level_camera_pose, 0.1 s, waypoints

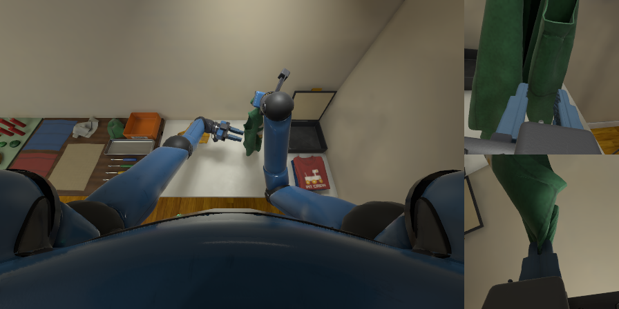R 121 446 474, 0 62 78, -98 -17 13, 3. L 45 695 466, 96 14 -26, -26 0 -97, 34. Base. Head 0 63. Camera 966, 0 89 45, 100 0 0
R530612369500562578402483513003 L511674366596514474474500403034 B500500500 E500500

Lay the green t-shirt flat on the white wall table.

R530611369500563578402483513006 L513674367 E501500
